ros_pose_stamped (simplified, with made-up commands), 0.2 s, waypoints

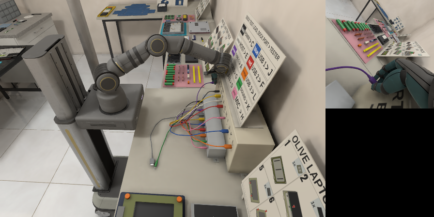R 574 223 136, 8 3 -100, -6 100 2, 6, tips 12 29 105, 19 48 105, 4 48 105. Base. Camera 389 -711 776, -9 74 -67, 100 8 -5
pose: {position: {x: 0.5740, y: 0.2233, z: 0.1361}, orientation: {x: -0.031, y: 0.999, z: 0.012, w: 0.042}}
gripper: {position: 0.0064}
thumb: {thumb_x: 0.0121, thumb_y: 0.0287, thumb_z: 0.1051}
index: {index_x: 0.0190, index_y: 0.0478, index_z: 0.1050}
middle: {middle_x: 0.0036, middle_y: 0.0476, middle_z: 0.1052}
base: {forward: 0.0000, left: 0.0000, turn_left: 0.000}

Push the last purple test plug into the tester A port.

pose: {position: {x: 0.5586, y: 0.2231, z: 0.1406}, orientation: {x: -0.028, y: 0.999, z: 0.009, w: 0.041}}
gripper: {position: 0.0000}
thumb: {thumb_x: 0.0086, thumb_y: 0.0516, thumb_z: 0.0956}
index: {index_x: 0.0180, index_y: 0.0373, index_z: 0.1010}
middle: {middle_x: 0.0046, middle_y: 0.0356, middle_z: 0.0992}
base: {forward: 0.0001, left: 0.0006, turn_left: 0.000}
